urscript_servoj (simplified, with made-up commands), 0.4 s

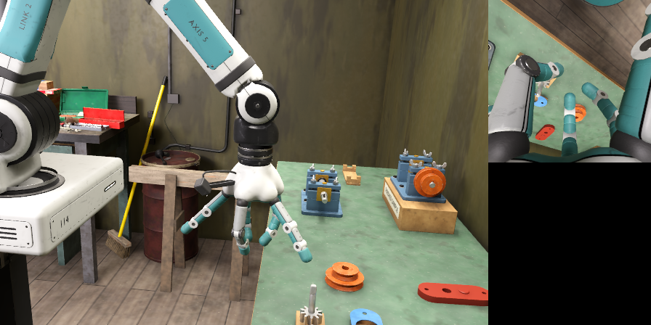R joints -6 13 127 0 41 -67, 468 45 166, 0 0 -100, 28 96 0, 37, tips 0 -26 146, 113 -37 129, 15 21 146, -16 22 146, -112 -36 129. Torso joints 755. Base. Camera 541 -704 528, -12 95 -28, 99 13 4
servoj([-0.1077, 0.2183, 2.2091, -0.0002, 0.7134, -1.1777])
rq_move(195)
set_thumb([0.000, -0.026, 0.146])
set_index([0.113, -0.037, 0.129])
set_middle([0.015, 0.021, 0.146])
set_ring([-0.016, 0.022, 0.146])
set_little([-0.112, -0.036, 0.129])
set_torso([0.755])
set_base([0.000, 0.000, 0.0000])

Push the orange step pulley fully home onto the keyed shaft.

servoj([-0.1176, 0.1511, 2.2724, 0.0159, 0.5963, -1.0957])
rq_move(167)
set_thumb([0.000, -0.037, 0.146])
set_index([0.114, -0.037, 0.128])
set_middle([0.021, 0.030, 0.146])
set_ring([-0.022, 0.029, 0.146])
set_little([-0.112, -0.037, 0.130])
